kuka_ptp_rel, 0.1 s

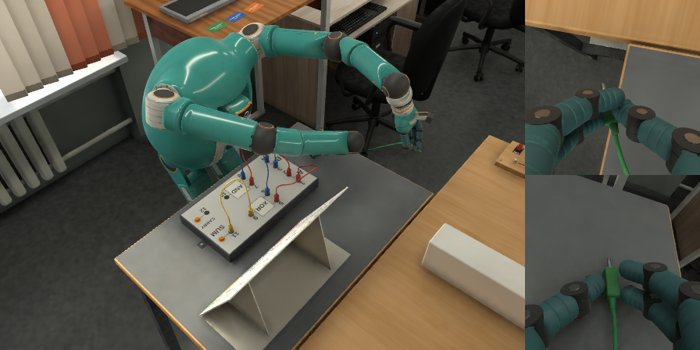R joints 108 12 -96 47 -28 89 130, 385 132 20, -74 27 -61, 5 93 35, 11, tips 0 -15 145, 12 13 147, -12 14 147. L joints 117 35 -82 44 -99 84 -55, 724 156 164, 33 18 -92, 3 -98 -18, 0, tips 0 8 145, 12 1 143, -12 -12 147. Torso joints 433. Base. Camera 992 -930 1109, -44 55 -71, 81 58 -5

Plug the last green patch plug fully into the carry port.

R: PTP_REL {A1 -0.07, A2 -0.14, A3 -0.02, A4 -0.34, A5 -0.03, A6 0.16, A7 -0.13}
R: GRIP(3.4)
R: SET_thumb({thumb_x 0.0, thumb_y 2.6, thumb_z 0.0})
R: SET_index({index_x 0.0, index_y -3.6, index_z -0.8})
R: SET_middle({middle_x 0.0, middle_y -3.0, middle_z 0.1})
